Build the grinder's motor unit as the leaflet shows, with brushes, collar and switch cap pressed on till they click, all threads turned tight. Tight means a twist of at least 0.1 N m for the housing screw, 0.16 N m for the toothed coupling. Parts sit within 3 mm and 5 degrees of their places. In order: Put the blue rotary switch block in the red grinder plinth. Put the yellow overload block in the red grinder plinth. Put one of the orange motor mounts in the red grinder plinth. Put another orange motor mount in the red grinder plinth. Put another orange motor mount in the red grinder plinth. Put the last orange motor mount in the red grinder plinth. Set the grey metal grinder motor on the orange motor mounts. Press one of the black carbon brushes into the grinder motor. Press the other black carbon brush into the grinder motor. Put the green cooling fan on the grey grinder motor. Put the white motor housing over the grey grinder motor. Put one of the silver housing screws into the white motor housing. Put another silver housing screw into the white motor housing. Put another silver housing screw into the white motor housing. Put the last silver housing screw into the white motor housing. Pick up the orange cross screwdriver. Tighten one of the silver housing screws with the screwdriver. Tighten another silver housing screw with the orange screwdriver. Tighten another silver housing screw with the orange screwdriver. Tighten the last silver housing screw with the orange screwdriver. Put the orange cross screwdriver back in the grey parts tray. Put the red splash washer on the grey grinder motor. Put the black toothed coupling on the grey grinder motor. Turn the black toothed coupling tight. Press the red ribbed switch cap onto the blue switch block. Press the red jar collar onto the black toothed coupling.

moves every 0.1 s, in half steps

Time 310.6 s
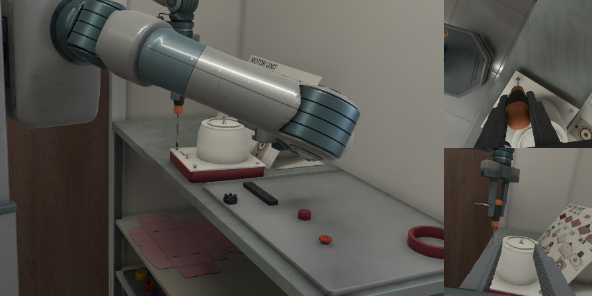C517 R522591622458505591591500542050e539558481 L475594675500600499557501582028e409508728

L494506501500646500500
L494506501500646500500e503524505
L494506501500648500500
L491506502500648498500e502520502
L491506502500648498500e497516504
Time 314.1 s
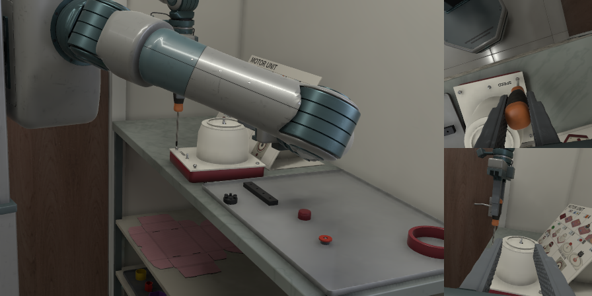C517 R522591622458505591591500542050e540558481 L474592676500600500463500593028e409503726

L498498502500346500500e501476492
L498500502500354500500
L496508501500388500500
L498516502500428500500
L496516501
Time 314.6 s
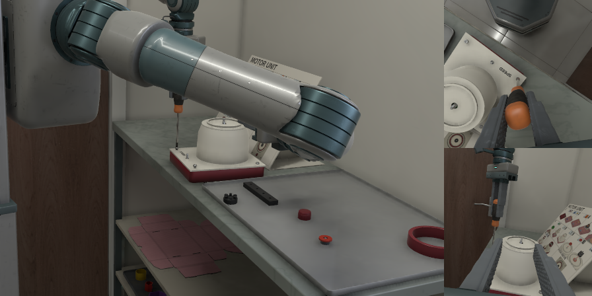C517 R522591622458505591591500542050e539558481 L474594676500600500408500538029e410500725

hold
L496508501500494500500
hold
hold
hold
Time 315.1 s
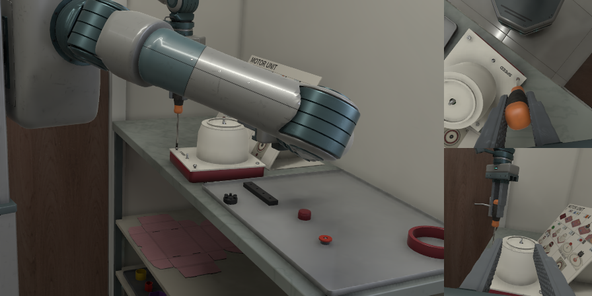C517 R522591622458505591591500542050e540558481 L474594676500600500406500534028e410500725

L498508502500546500500e504506501
L498508500500590500500e503512505
L498508500500626500500e505520505
L498508500500640500500e504528509
L498508498500646500500e502528511
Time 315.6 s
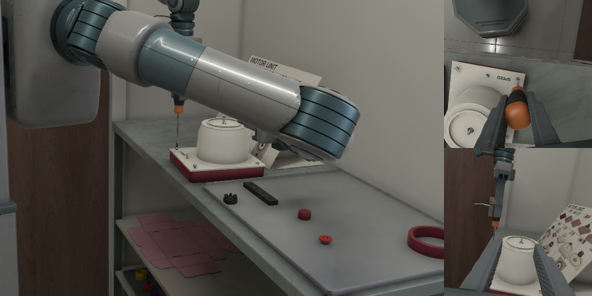C517 R522591622458505591591500542050e540558481 L475594676500600500445500583028e410502725

L496506497500648500500e502526509
L494506499500648498500
L492506499500650498500
L494506499500650500500e503524507
L494506499500650500500
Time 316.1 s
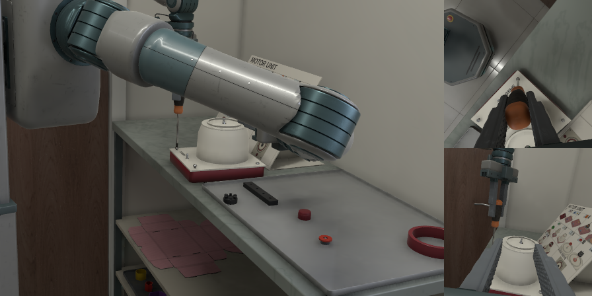C517 R522591622458505591591500542050e540558481 L475594675500600500540500592028e409506727

L494506501500648500500e503522505
L494506501500648500500
L494506497502650500500e505522505
L494506499502650500500
L493506503500650500500e501518504
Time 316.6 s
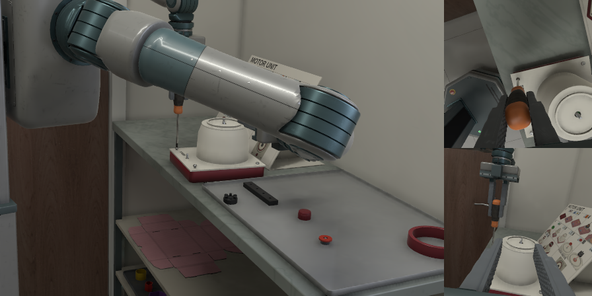C517 R522591622458505591591500542050e540558481 L474594675500600500599500517028e410510728

L493506503500648500500
L493506503500648500500
L491506504500648498500e497518504
L495506503500650500500e501520504
L495506505500650500500
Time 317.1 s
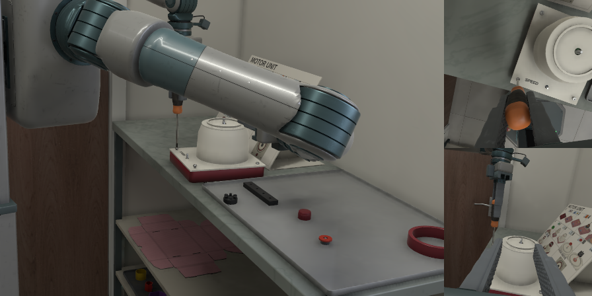C517 R522591622458505591591500542050e540558481 L474594675500600499568499427028e409512729

L496506501502650500500e506520503
L497506506500650500500
L495506505500648498500e500516502
L497504504500638500500
L495496503500590498500
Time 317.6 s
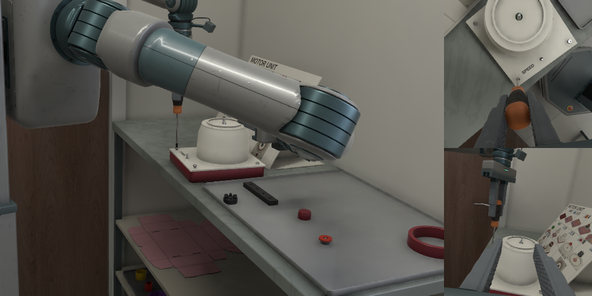C517 R522591622458505591591500542050e540558481 L474594676500600499478499402028e408515730

L496488499502530500500
L496488499502458500500
L494488497502404500500e505482495
L496492499500370500500e503482494
L498496498500354500500e503480494
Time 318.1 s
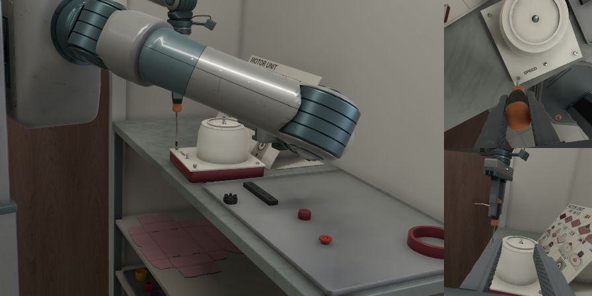C517 R522591622458505591591500542050e539558481 L473593676500600500518500402028e408514729

L498498498500348500500
L499498496500348500500
L499498496500348500500e505482495
L498498498500346500500
L498498498500346500500
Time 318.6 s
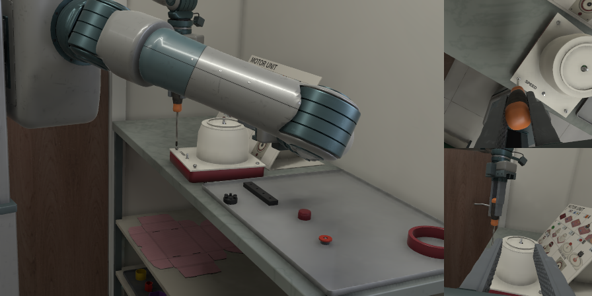C517 R522591622458505591591500542050e539558481 L474593675500600500594500466028e409510728

L500498498500346500500e505480493
L500498500500346500500
L500498500500346500500
L502498500500346500500e505480493
L500498502500346500500
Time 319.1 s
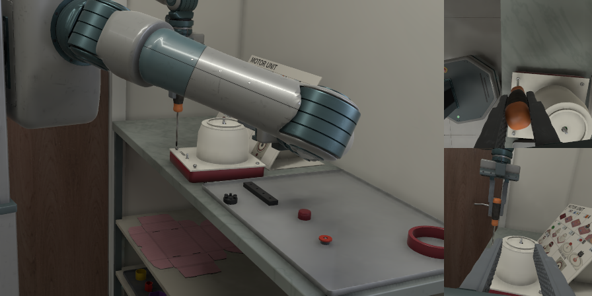C517 R522591622458505591591500542050e540558481 L474593675500600500577500564028e409507727

L500498502500348500500e506476491
L500498502500348500500
L498498502500346500500
L498498502500346500500e503478492
L498498502500346500500
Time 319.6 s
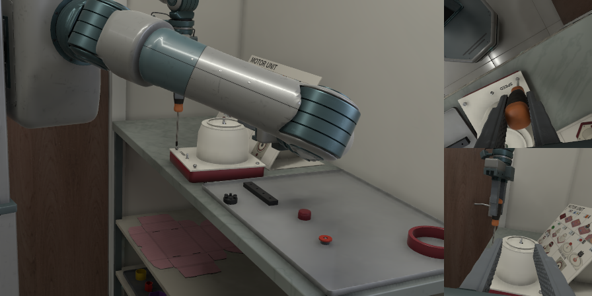C517 R522591622458505591591500542050e539558481 L475593675500600500484500599028e410502726

L495498503498346500500e500474490
L495498505498346500500
L497498504500354500500
L496506501500388500500
L496514499500428500500
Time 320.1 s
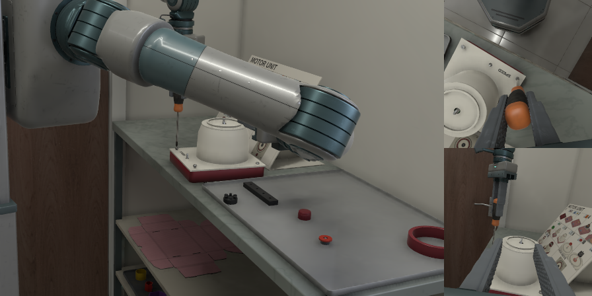C517 R522591622458505591591500542050e539558481 L474593676500600500411500545028e410498724

L496514499
hold
hold
hold
hold
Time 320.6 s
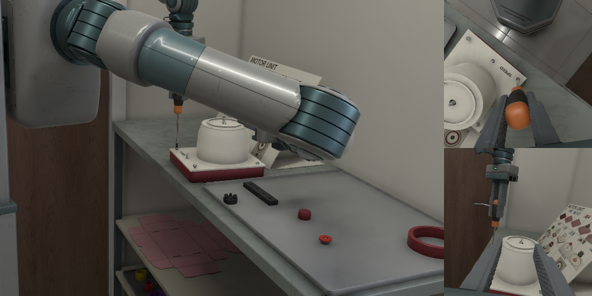C517 R522591622458505591591500542050e540558481 L474594676500600500407500536028e410498724

L498506502500544500500e506506499
L498506500500588500500
L498506500500624500500
L498506500500640500500e507526507
L498506500500646500500
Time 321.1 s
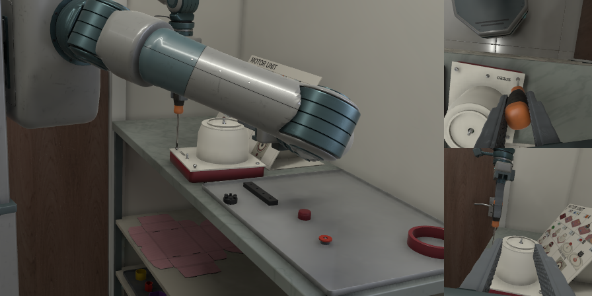C517 R522591622458505591591500542050e540558481 L475594676500600499446501584028e410500725

L496506497500648500500
L496506497500650500500e505526507
L496506497500650500500
L496506499500650500500
L494506499500648500500e503526507
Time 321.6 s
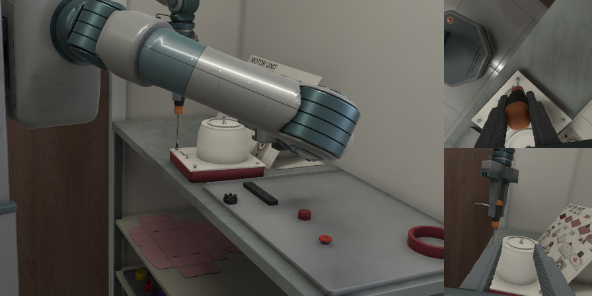C517 R522591622458505591591500542050e540558481 L475594675500600500541501591028e410504726

L494506499500648500500
L490506500500648498500e499522506
L490504500500650498500e497518506
L494504501500650500500
L493504503500650500500
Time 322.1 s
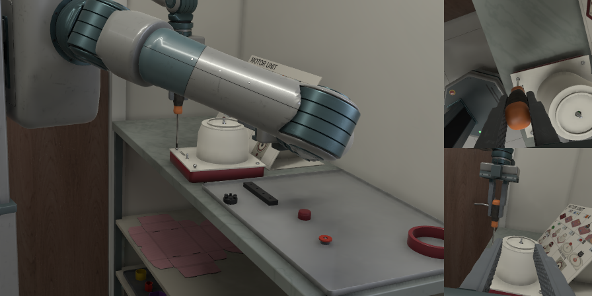C517 R522591622458505591591500542050e540558481 L474594675500600499599500515028e409507727

L494504501502648500500e503522505
L493504503500648500500
L495504503500648500500e501518504
L495504505500648500500
L495504505500650500500
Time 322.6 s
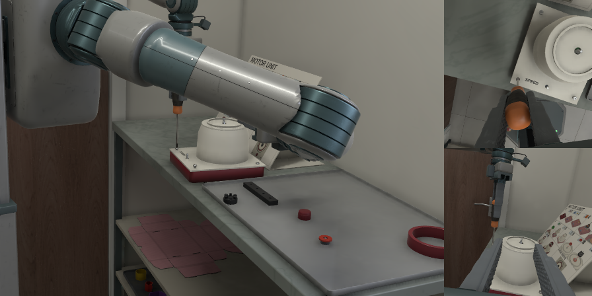C517 R522591622458505591591500542050e540558481 L474594675500600499567499426028e409511728

L493504505500650498500e497516504
L493504503502650498500
L495504503502648498500
L498502502502638500500
L497496506500590500500
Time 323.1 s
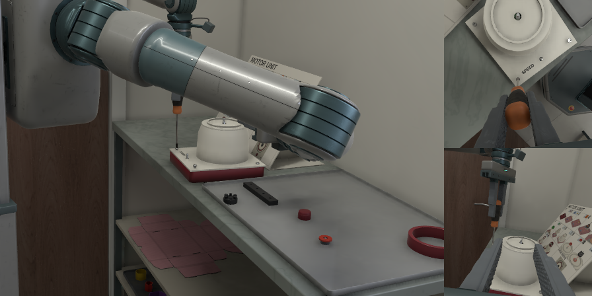C517 R522591622458505591591500542050e540558481 L474594676500600500477500403028e408514729

L499488504500528502500
L496486501500456500500e503484494
L494486497502404500500e505476493
L497492495502370500500e505474493
L497496495500356500500
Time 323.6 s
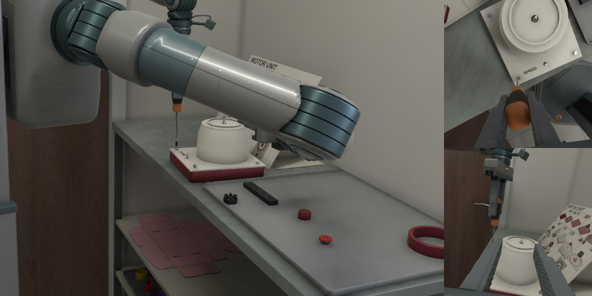C517 R522591622458505591591500542050e539558481 L473593676500600500517500402028e408512729

L498498498500350500500
L498498498500348500500e505484495
L498498498500346500500
L499498496500346500500e508478491
L498498498500346500500
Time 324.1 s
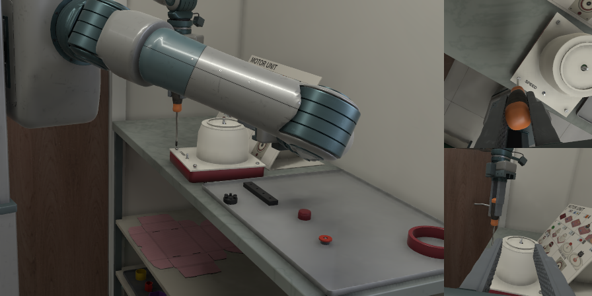C517 R522591622458505591591500542050e539558481 L473593675500600500594500465028e409509728

L500498498500346500500
L502498500500346500500e508480491
L502498502500346502500
L500498500500346500500
L500498500500348500500e506478491
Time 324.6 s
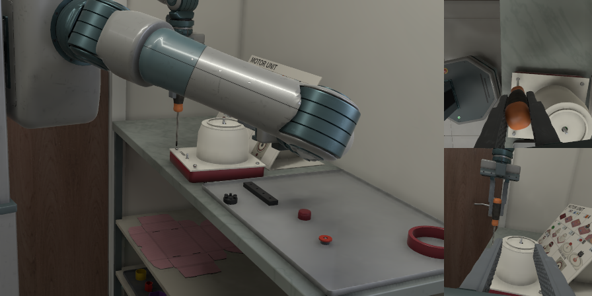C517 R522591622458505591591500542050e539558481 L474593675500600500577500563028e409505727

L498498500500348500500
L500498502500348500500e504474491
L500498502500346500500
L497498504500346500500
L497498504500346500500e502476490
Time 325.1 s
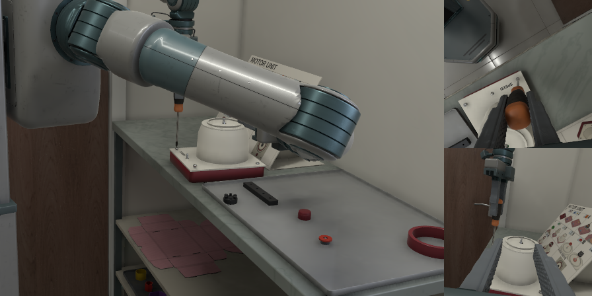C517 R522591622458505591591500542050e539558481 L475593675500600500485500599028e410500725

L497498504500346500500
L496498501500346500500e502472488
L496498501500354500500
L496508501500388500500
L498516502500428500500
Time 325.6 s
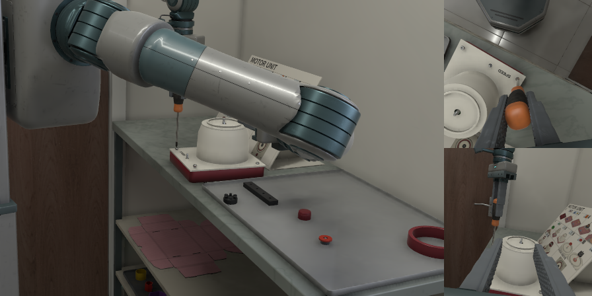C517 R522591622458505591591500542050e540558481 L474593676500600500411500546028e410495723

L498516500
hold
L496506501500494500500
hold
hold
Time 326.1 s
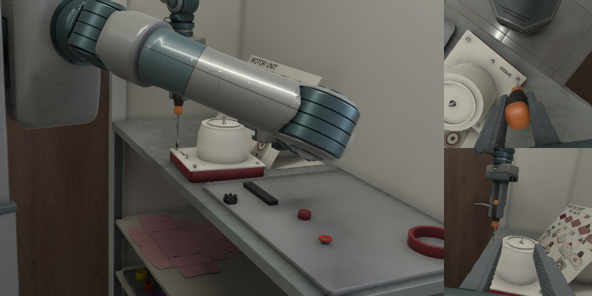C517 R522591622458505591591500542050e540558481 L475594676500600500407500536028e411495723

hold
L498506500500546500500e506510503
L498506500500590500500
L498506498500626500500e502522511
L498506502498640500500
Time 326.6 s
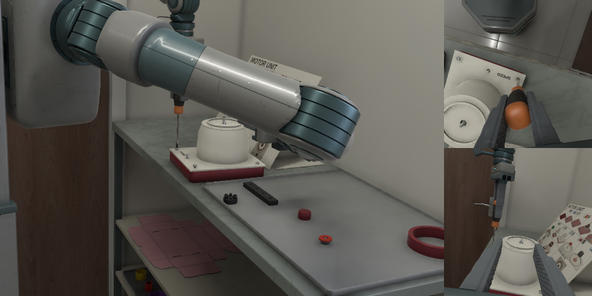C517 R522591622458505591591500542050e540558481 L475594676500600500431500573028e411497723

L498506500498646500500e500526510
L496506497500648500500
L494506497500648498500
L492506497500648498500e501526508
L494506497500648500500e502526509
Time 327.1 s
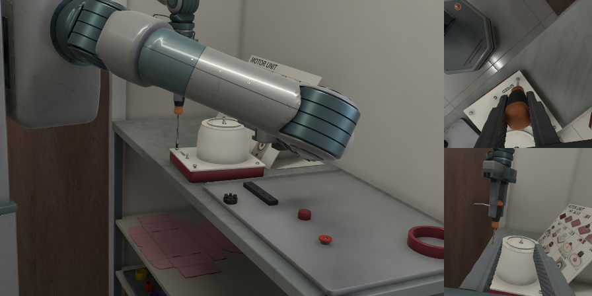C517 R522591622458505591591500542050e540558481 L475594675500600500523500597028e410501725

L494506499500650500500
L494506499500650500500e501526508
L494506501500650500500
L492506501500648500500e499522508
L494506501500648500500e499520508
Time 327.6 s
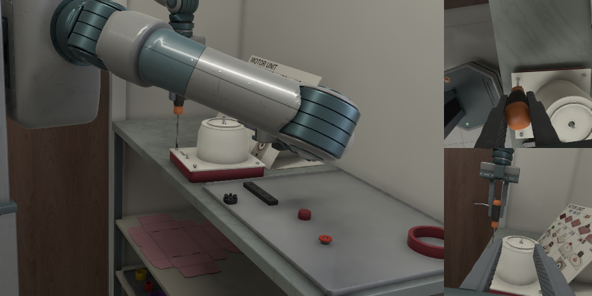C517 R522591622458505591591500542050e540558481 L474594675500600499594500534028e410505727

L493506503500650500500
L493506503500650500500
L493506503500650500500e501524506
L491506504500648498500
L493506505500648498500
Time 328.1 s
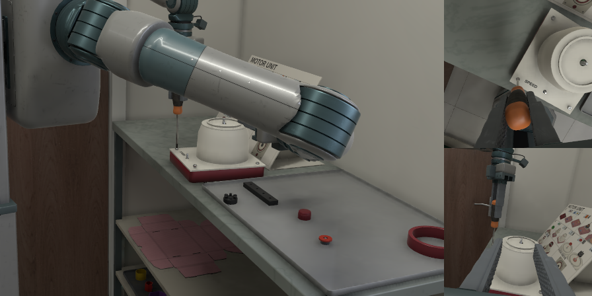C517 R522591622458505591591500542050e540558481 L474594675500600499580499440028e409509728

L493506505500648498500e497520506
L495506503502650500500
L497506504502650500500
L497506504502650500500e506520503
L499504506500640500500
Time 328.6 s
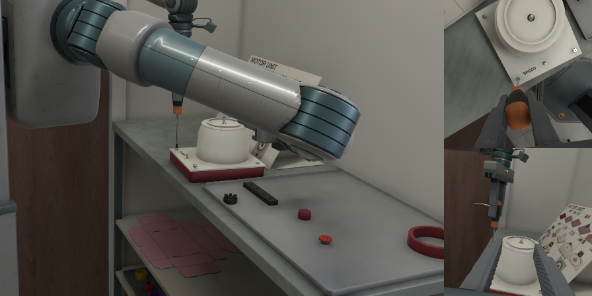C517 R522591622458505591591500542050e540558481 L474594676500600499493499400028e409512729

L497496504500590500500
L497488504500528500500
L496486499502456500500e503486496
L496486497502402500500e503478494
L497492495502370500500e505476493
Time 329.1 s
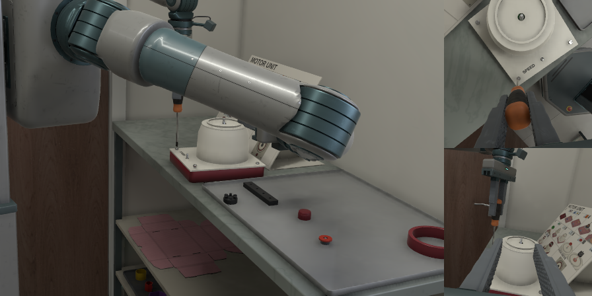C517 R522591622458505591591500542050e540558481 L474593676500600500497500400028e408512729

L496496497500356500500e501478494
L498498498500350500500
L498498498500348500500
L498498498500346500500e505482493
L498498498500346500500
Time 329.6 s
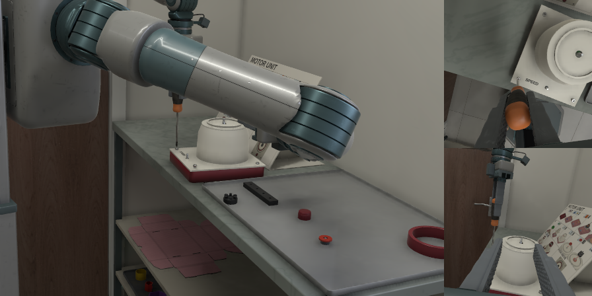C517 R522591622458505591591500542050e539558481 L474593675500600499584500445028e409508728

L498498498500346500500
L498498498500346500500e508480491
L498498500500346500500
L500498500500346500500e508476489
L502498500500346502500
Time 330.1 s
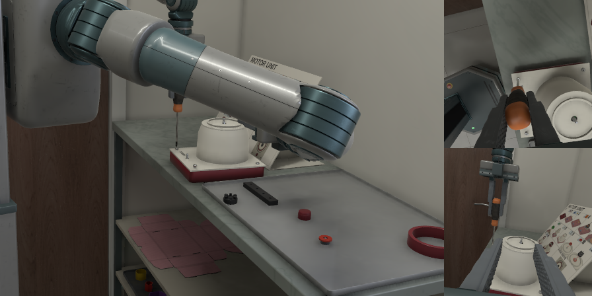C517 R522591622458505591591500542050e539558481 L474593675500600500589500545028e409504726

L502498500500346502500e508476489
L500498500500348500500
L497498504500348500500e504476489
L497498504500348500500
L497498504500346500500
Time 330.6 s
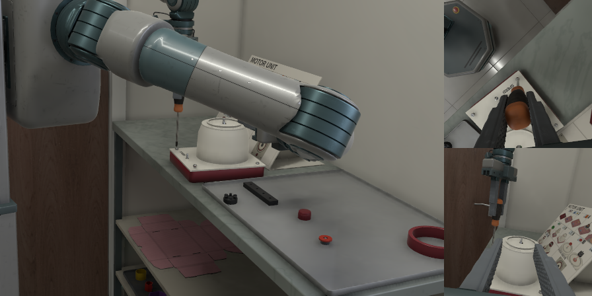C517 R522591622458505591591500542050e539558481 L474593676500600500507500600028e410499724

L498498502500346500500e506474487
L496498501500346500500
L496498501500346500500e505470485
L496500501500354500500
L496506501500388500500
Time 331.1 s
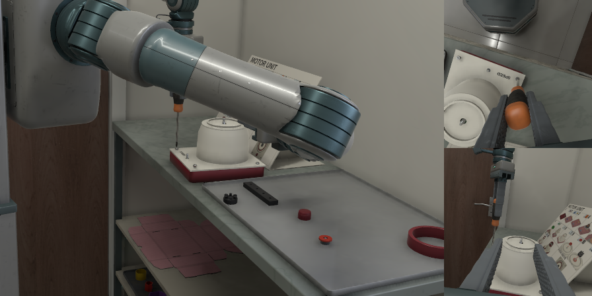C517 R522591622458505591591500542050e539558481 L474593676500600500418500558028e410493722

L498516500500428500500
L498514500500464500500
L498510500
hold
hold
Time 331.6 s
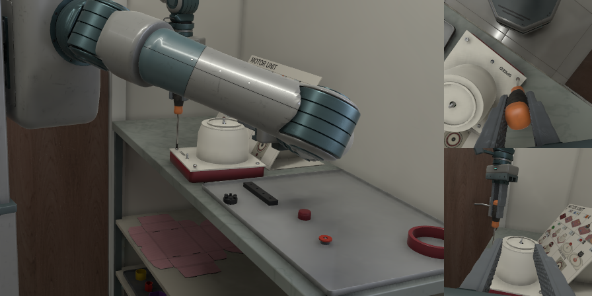C517 R522591622458505591591500542050e539558481 L474594676500600500407500537028e411493721

L496506501
hold
L495506503498508500500
L496506499500544500500e503510505
L498506500500588500500
L498506500500622500500e504524509
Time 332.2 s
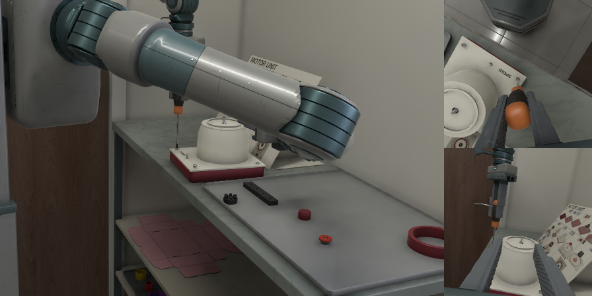C517 R522591622458505591591500542050e540558481 L474594676500600500415500553028e411494722

L498506498500640500500
L496506497500646500500
L496506497500648500500e502528511
L494506497500648500500
L494506497500648500500
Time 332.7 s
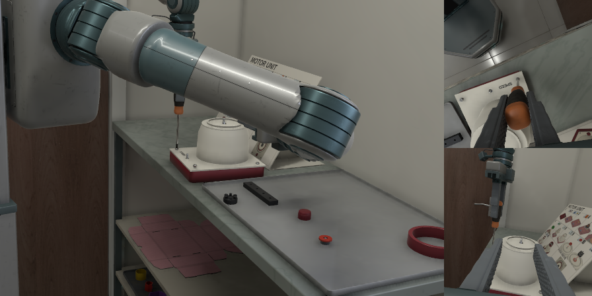C517 R522591622458505591591500542050e540558481 L475594675500600500494500600028e411498724

L494506499500648500500e500528510
L492506499500650500500
L492506501500650500500e501524508
L492506501500650500500e501524508
L496506501500648502500e502524509
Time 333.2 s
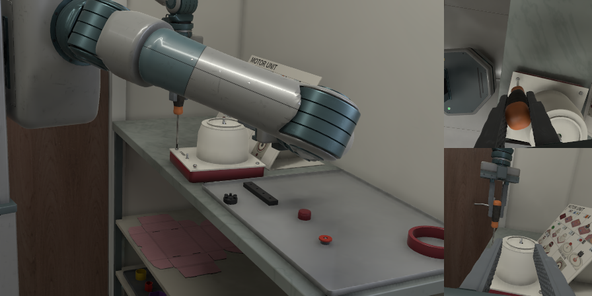C517 R522591622458505591591500542050e540558481 L474594675501600500581500559028e410502726

L495506503500648502500
L493506503500648500500
L493506503500650500500e499524508
L491504504500650498500
L494504501502650500500
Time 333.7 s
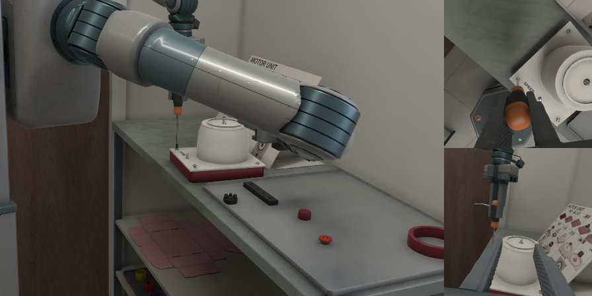C517 R522591622458505591591500542050e540558481 L474595675500600499593500465028e409507727

L496504501502648500500e503518505
L495504503502648500500
L497504506500648500500
L497504506500650500500e499518506
L495504505500650498500
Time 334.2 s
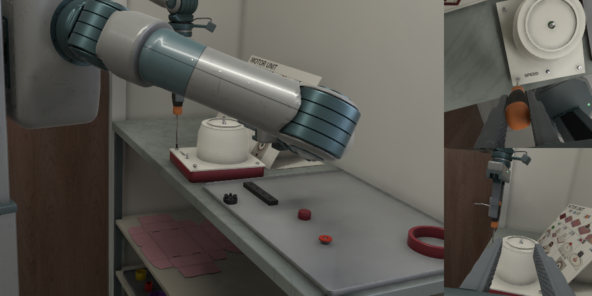C517 R522591622458505591591500542050e540558481 L474595675500600499521499402028e409510728

L495504505500640498500
L495496503500590498500
L497488504500528500500
L496486501500456500500e503486494
L496486497502402500500e505478493
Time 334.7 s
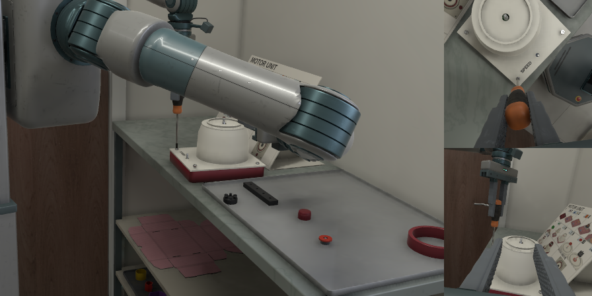C517 R522591622458505591591500542050e540558481 L474594676500600499473499404028e408512729

L497492493502370500500e505474493
L497496495500356500500e505482493
L496498497500350500500
L498498498500348500500e505482493
L498498498500346500500
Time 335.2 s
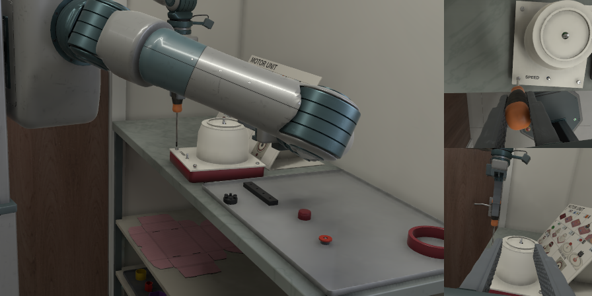C517 R522591622458505591591500542050e539558481 L473593675500600500562500421028e409507728

L498498498500346500500e508478491
L500498498500346500500
L500498498500346500500e508478491
L500498498500346500500
L500498500500346500500e506476489
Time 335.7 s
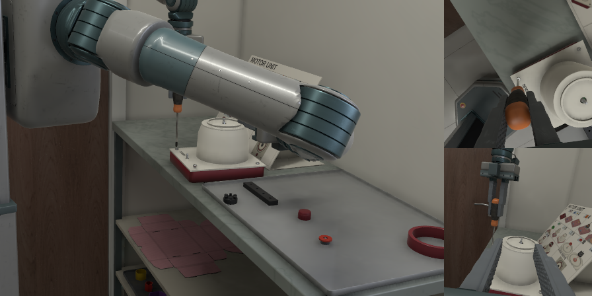C517 R522591622458505591591500542050e539558481 L474593675500600500599500514028e409503726

L500498500500346500500
L500498502500346500500e506474489
L500498502500348500500
L500498502500348500500e504474491
L500498502500348500500
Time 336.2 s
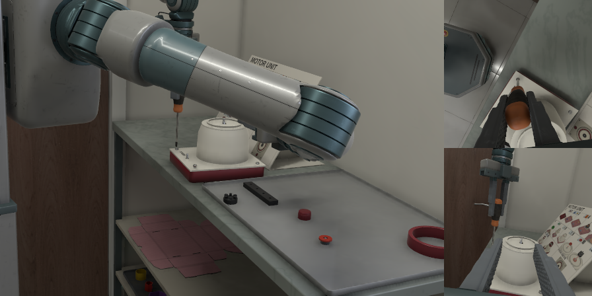C517 R522591622458505591591500542050e539558481 L474593675500600500538500592028e410498724

L500498502500346500500e504472487
L498498502500346500500
L495498505498346500500e501470486
L497496504500346500500
L495500503500354500500
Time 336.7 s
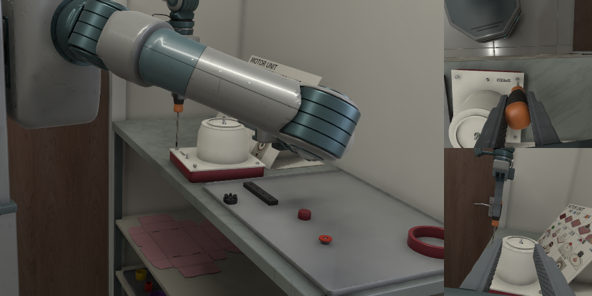C517 R522591622458505591591500542050e539558481 L475593676500600500439500579028e410492721

L496508501500388500500
L498516500500428500500
L496516499500464500500
hold
L496506499
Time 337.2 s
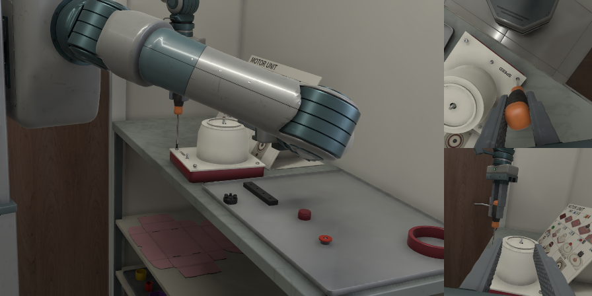C517 R522591622458505591591500542050e540558481 L475595676500600500408500539028e412490720

hold
hold
L495506503498544500500e501512504
L498506502498588500500
L498506498500624500500
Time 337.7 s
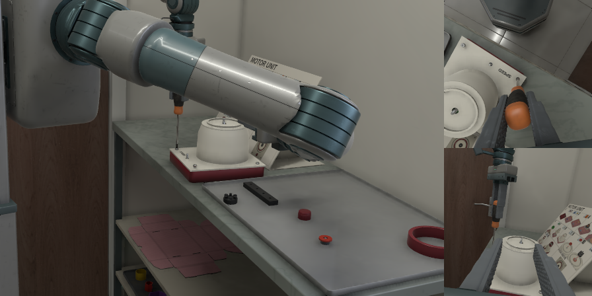C517 R522591622458505591591500542050e540558481 L475595676500600500416500554028e411491721

L498506498500640500500e504532513
L496506497500646500500
L496506497500648500500e502532513
L494506497500650500500
L494506497500650500500e500528512
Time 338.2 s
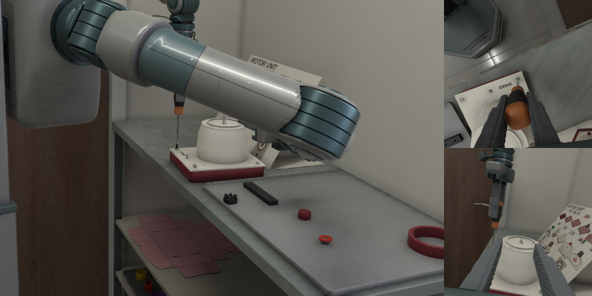C517 R522591622458505591591500542050e540558481 L475595675500600500495500600028e411496723

L494506499500650500500
L492506499500648500500
L492506501500648500500e500528510
L492506501500648500500e501526508
L491506502500650500500e501524506
